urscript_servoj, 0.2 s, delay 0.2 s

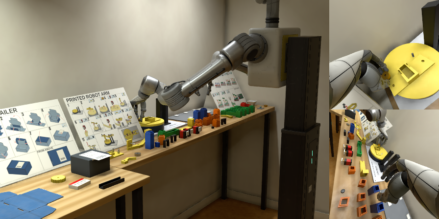R joints 30 51 -37 133 51 -74 21, 527 -156 192, 0 0 -100, 67 75 0, 43, tips 14 21 134, 26 80 135, 7 80 135, -11 43 71. L joints 36 44 -46 97 32 -63 44, 701 243 89, -1 -1 -100, -99 16 1, 23, tips 15 -32 134, 27 -71 136, 7 -71 135, -11 -44 63. Torso joints 802. Base. Camera -759 2057 604, 57 -80 -20, -82 -58 0
servoj([0.5198, 0.8848, -0.6508, 2.3300, 0.8872, -1.2997, 0.3579]) # right
rq_move(150) # right
set_thumb([0.014, 0.021, 0.134]) # right
set_index([0.026, 0.080, 0.135]) # right
set_middle([0.007, 0.080, 0.135]) # right
set_ring([-0.011, 0.043, 0.071]) # right
servoj([0.6320, 0.7624, -0.8053, 1.6977, 0.5514, -1.1014, 0.7730]) # left
rq_move(198) # left
set_thumb([0.015, -0.032, 0.134]) # left
set_index([0.027, -0.071, 0.136]) # left
set_middle([0.007, -0.071, 0.135]) # left
set_ring([-0.011, -0.044, 0.063]) # left
set_torso([0.802])
set_base([0.000, 0.000, 0.0000])

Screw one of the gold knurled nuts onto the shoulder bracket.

rq_move(149) # right
set_middle([0.007, 0.081, 0.135]) # right
servoj([0.6560, 0.4843, -0.7385, 1.5555, 0.1476, -1.6737, 1.4846]) # left
rq_move(197) # left
set_thumb([0.016, -0.031, 0.134]) # left
set_index([0.026, -0.071, 0.136]) # left
set_ring([-0.011, -0.045, 0.063]) # left
set_base([0.000, 0.000, -0.0001])
